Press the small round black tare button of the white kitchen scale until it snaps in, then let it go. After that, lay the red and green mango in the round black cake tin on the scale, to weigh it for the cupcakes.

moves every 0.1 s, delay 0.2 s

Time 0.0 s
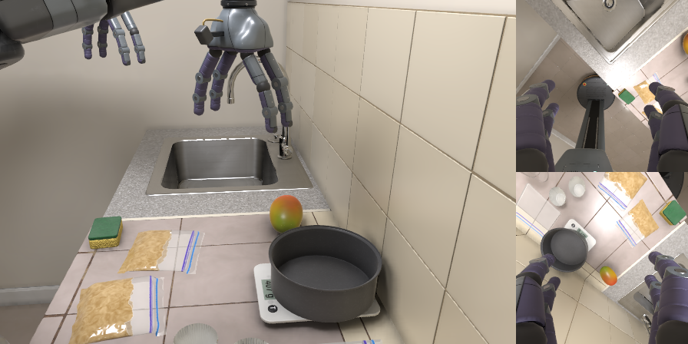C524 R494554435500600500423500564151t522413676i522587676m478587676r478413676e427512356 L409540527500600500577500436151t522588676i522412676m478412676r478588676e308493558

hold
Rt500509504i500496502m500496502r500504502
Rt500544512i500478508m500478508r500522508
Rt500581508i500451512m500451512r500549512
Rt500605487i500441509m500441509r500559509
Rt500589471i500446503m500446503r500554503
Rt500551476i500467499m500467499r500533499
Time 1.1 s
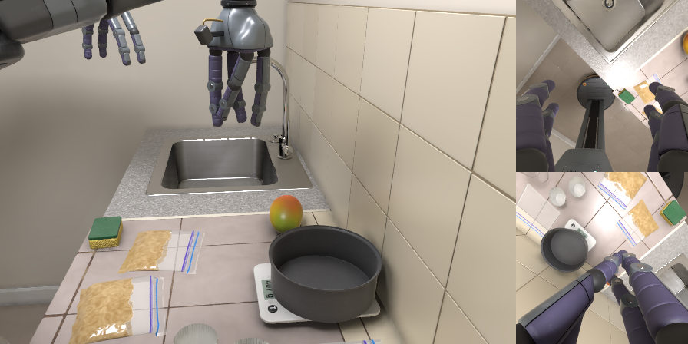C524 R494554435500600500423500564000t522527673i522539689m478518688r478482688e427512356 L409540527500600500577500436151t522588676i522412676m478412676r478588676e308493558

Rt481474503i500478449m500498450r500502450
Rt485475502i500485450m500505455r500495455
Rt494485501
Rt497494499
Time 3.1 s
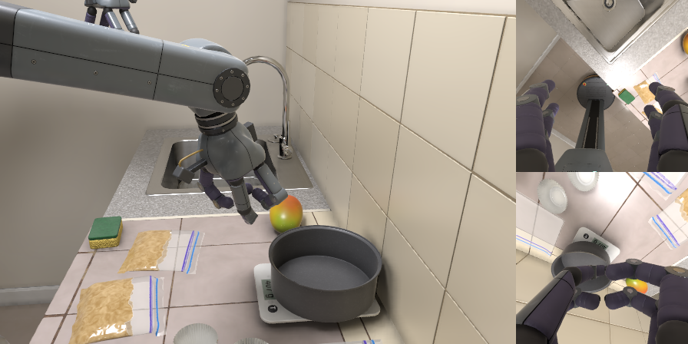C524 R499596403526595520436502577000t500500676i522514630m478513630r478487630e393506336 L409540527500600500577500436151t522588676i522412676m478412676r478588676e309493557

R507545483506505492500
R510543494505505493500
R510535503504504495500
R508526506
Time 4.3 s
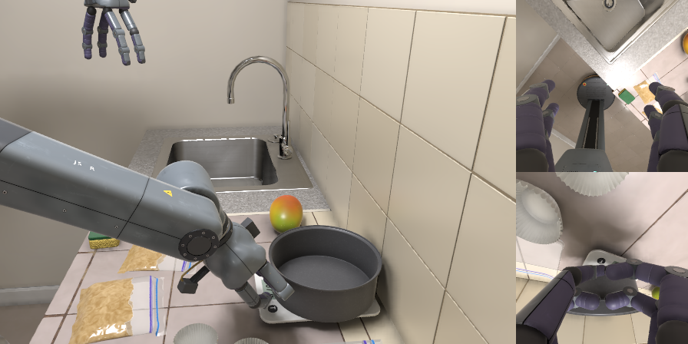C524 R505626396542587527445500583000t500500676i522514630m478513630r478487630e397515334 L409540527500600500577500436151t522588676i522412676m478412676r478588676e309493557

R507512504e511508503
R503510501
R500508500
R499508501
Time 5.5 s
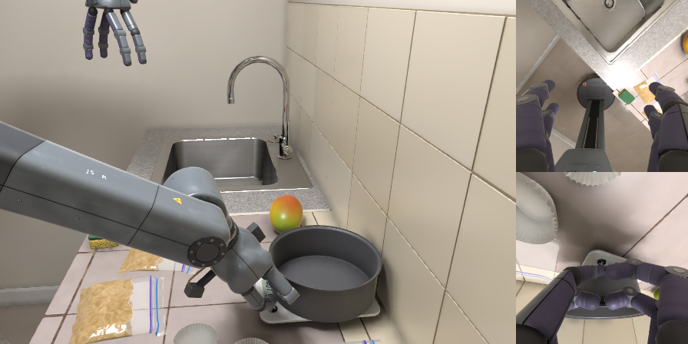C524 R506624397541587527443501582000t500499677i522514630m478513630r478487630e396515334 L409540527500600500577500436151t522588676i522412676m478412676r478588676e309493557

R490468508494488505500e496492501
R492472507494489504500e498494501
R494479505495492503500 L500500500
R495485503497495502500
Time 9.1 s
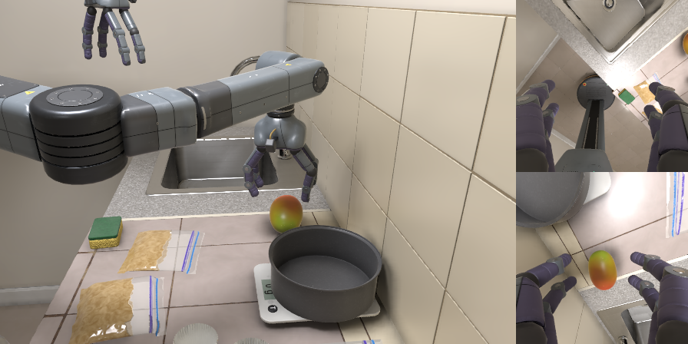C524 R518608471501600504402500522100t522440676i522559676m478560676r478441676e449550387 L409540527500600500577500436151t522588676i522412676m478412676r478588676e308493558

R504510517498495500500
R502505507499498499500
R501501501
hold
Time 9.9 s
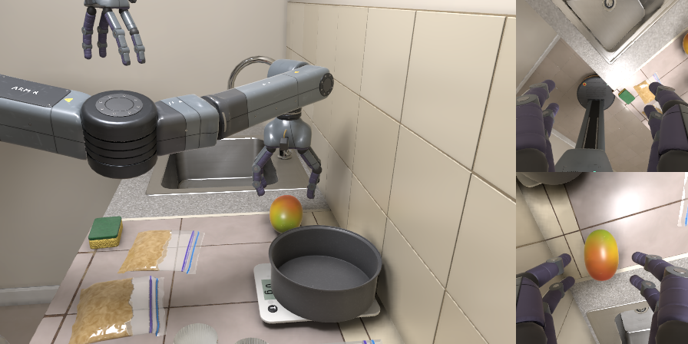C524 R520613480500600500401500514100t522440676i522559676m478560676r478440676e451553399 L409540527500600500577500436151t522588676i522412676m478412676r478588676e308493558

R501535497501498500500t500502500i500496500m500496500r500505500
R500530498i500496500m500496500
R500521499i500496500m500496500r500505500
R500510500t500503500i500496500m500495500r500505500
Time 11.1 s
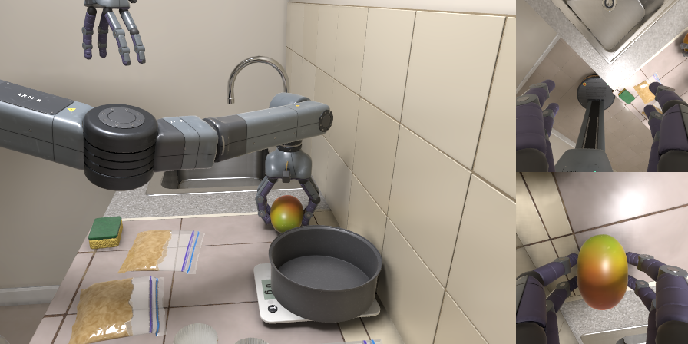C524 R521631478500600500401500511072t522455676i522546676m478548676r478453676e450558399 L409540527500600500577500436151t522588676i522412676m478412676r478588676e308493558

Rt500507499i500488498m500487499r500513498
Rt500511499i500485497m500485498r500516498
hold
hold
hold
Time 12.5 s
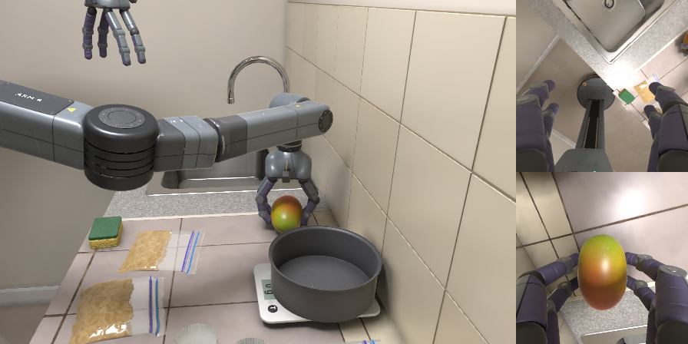C524 R520631478500600500401500511067t522457676i522543676m478544676r478456676e450557399 L409540527500600500577500436151t522588676i522412676m478412676r478588676e308493558

R503458476
R506456468
R506459464
R507467459
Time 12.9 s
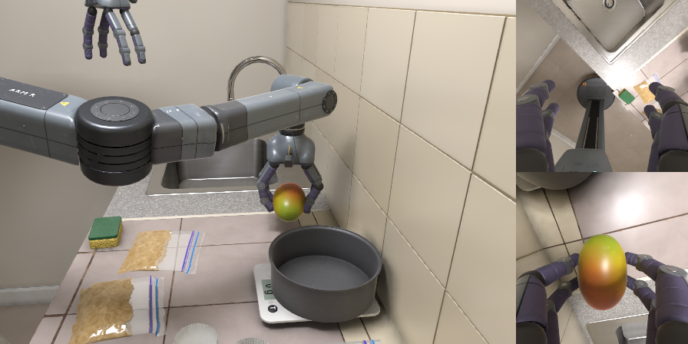C524 R522615471500600501401500511067t522457676i522543676m478544676r478456676e449551391 L409540527500600500577500436151t522588676i522412676m478412676r478588676e308493558

R509474455
R510483451
R510491448
R510498447
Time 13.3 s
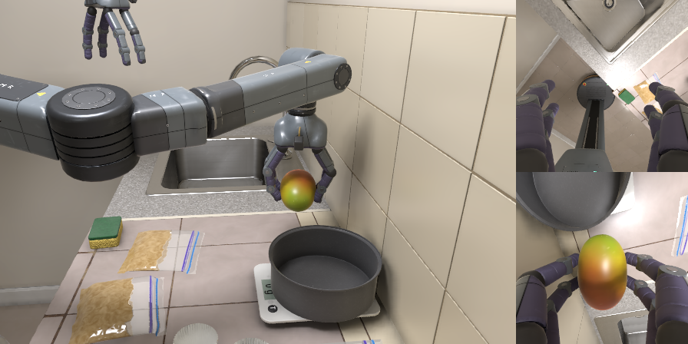C524 R526602449500600501401500511067t522457676i522543676m478544676r478456676e446545379 L409540527500600500577500436151t522588676i522412676m478412676r478588676e308493558

R510500448
R510502450
R509501453
R507500463
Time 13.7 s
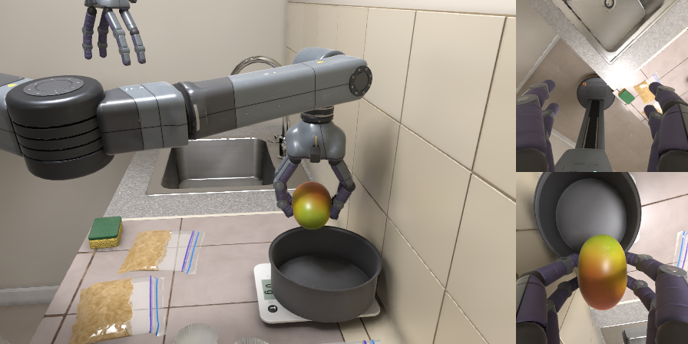C524 R530602429500600501401500511067t522457676i522543676m478544676r478456676e441540369 L409540527500600500577500436151t522588676i522412676m478412676r478588676e308493558

R504500476
R502499489
R500499497
R499498500499500499500
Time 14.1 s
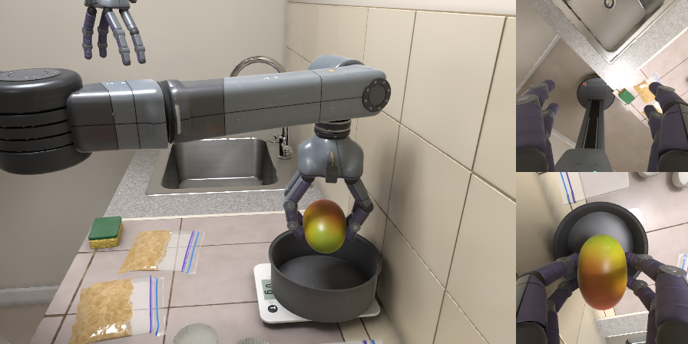C524 R533603414500600501401500511067t522457676i522543676m478544676r478456676e439537365 L409540527500600500577500436151t522588676i522412676m478412676r478588676e308493558

hold
hold
hold
hold
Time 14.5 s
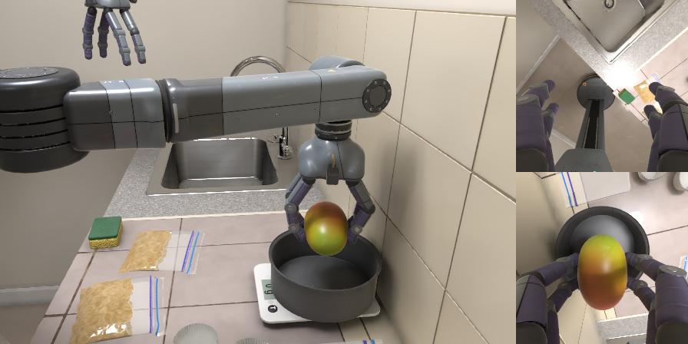C524 R533603414501600500401501511067t522457676i522543676m478544676r478456676e439537365 L409540527500600500577500436151t522588676i522412676m478412676r478588676e308493558

R499508500
R499519499
R499530499
R500536499
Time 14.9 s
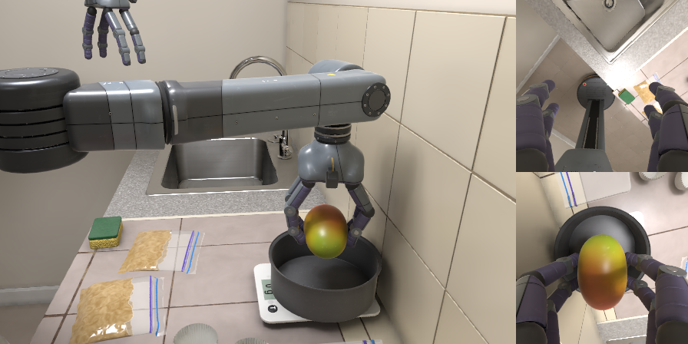C524 R533609414501600500401501511067t522457676i522543676m478544676r478456676e439537365 L409540527500600500577500436151t522588676i522412676m478412676r478588676e308493558

R500534499
R499526499
R499516500
R499509500
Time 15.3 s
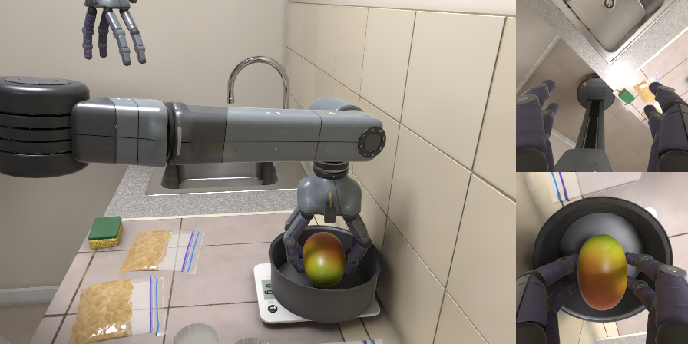C524 R534622413500600500401500511067t522457676i522543676m478544676r478456676e440540366 L409540527500600500577500436151t522588676i522412676m478412676r478588676e308493558

R499505500
R499505500
hold
hold
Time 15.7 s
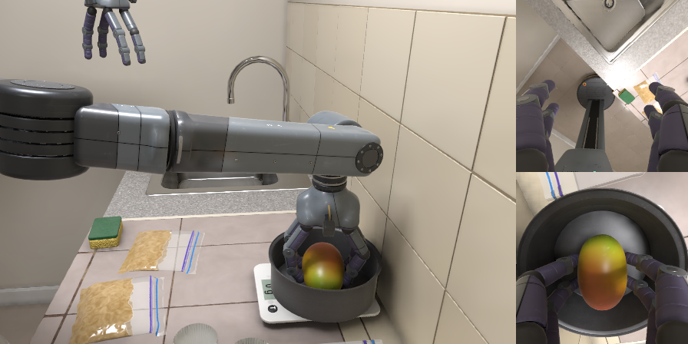C524 R533626413501600500401501511067t522457676i522543676m478544675r478457676e440540366 L409540527500600500577500436151t522588676i522412676m478412676r478588676e308493558

R499501501t500506499i500490499m500490499r500510499
Rt500502500i500497500m500497500r500503500
R500500500t500499500i500501500m500501500r500499500
Rt500498500i500502500m500502500r500498500
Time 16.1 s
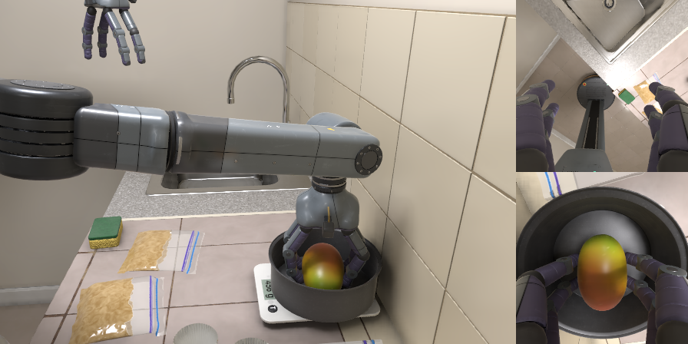C524 R533626414501600500401501511067t522457676i522543676m478544676r478456676e440540366 L409540527500600500577500436151t522588676i522412676m478412676r478588676e308493558

Rt500497500i500503500m500503500r500497500
Rt500496500i500504500m500504500r500496500
R499499500t500488500i500512500m500512500r500489500
R499497500t500487500i500513500m500512500r500487500
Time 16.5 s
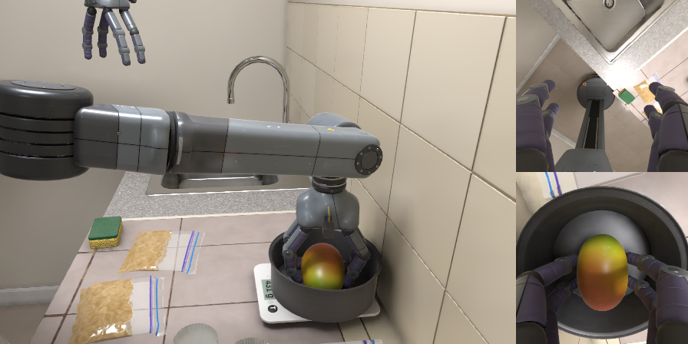C524 R533626414501600500401501511075t522453676i522547676m478548676r478453676e440541367 L409540527500600500577500436151t522588676i522412676m478412676r478588676e308493558

R500489500r500490500
R500479500
R500469500
R499460500t500497500i500503500m500503500r500497500
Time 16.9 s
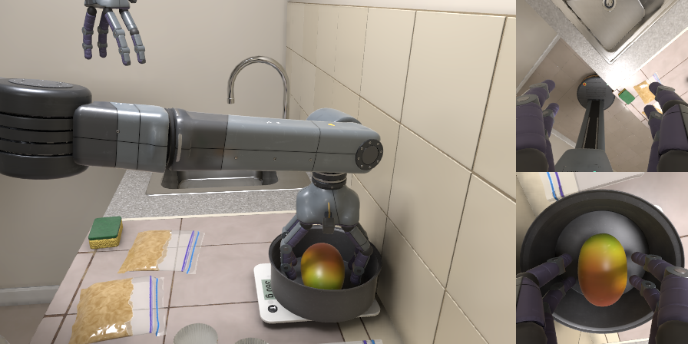C524 R533620413501600500401501511100t522441676i522559676m478559676r478441676e439539366 L409540527500600500577500436151t522588676i522412676m478412676r478588676e308493558

R494452500t500490500i500510500m500510500r500490500
R487449500
R476454500500500501500e489484484
R469463500t500499500i500501500m500501500r500499500e484485480
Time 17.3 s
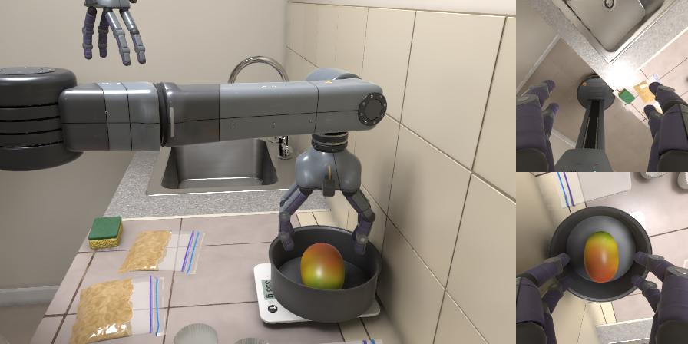C524 R531602414501600500401501511115t522433676i522567676m478567676r478433676e437534362 L409540527500600500577500436151t522588676i522412676m478412676r478588676e308493558

R471474500t500492500i500508500m500508500r500492500
R479483500t500486500i500516500m500516500r500484500
R489493500t500487501i500517500m500517500r500483500
Rm500511500
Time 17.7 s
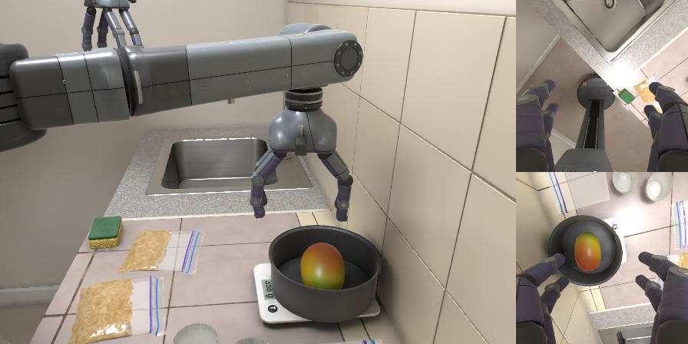C524 R519589413501600500401501511134t522423676i522577676m478577676r478423677e430528355 L408540527500600500577500436151t522588676i522412676m478412676r478588676e308493558

Rt500494499i500504500
Rt500496499r500499500
hold
R499499500
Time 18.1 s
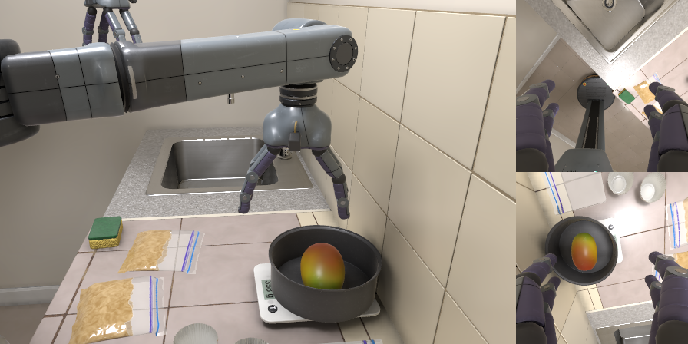C524 R519589414500600500401500511151t522413676i522588676m478588676r478412676e430528355 L409540527500600500577500436151t522588676i522412676m478412676r478588676e308493558

hold
hold
hold
hold
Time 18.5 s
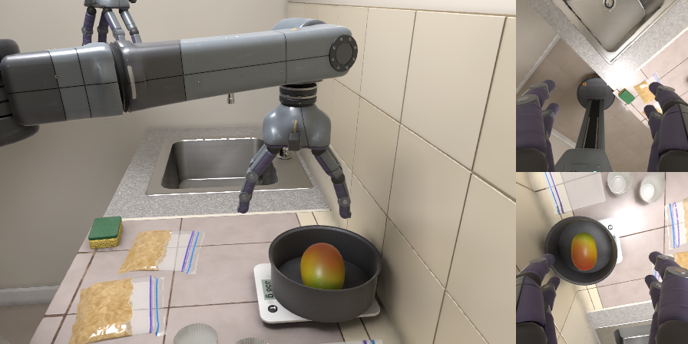C524 R518589414500600500401500511151t522412676i522588676m478588676r478412676e430528355 L409540527500600500577500436151t522588676i522412676m478412676r478588676e308493558

hold
hold
hold
hold
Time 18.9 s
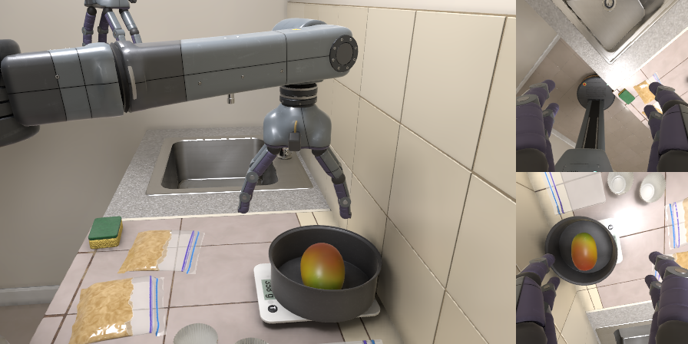C524 R518589414500600500401500511151t522412676i522588676m478588676r478412676e430528355 L409540527500600500577500436151t522588676i522412676m478412676r478588676e308493558

hold
hold
hold
hold
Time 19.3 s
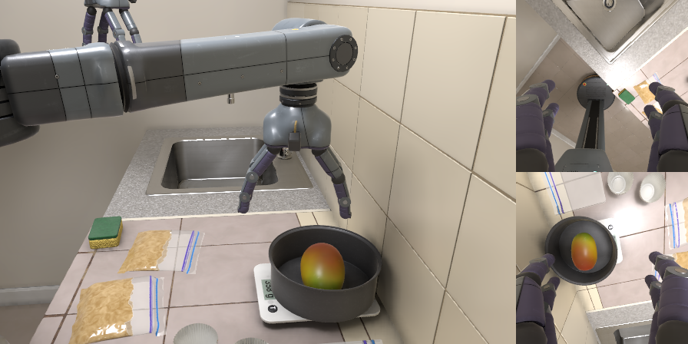C524 R518589414500600500401500511151t522412676i522588676m478588676r478412676e430528355 L409540527500600500577500436151t522588676i522412676m478412676r478588676e308493558

done
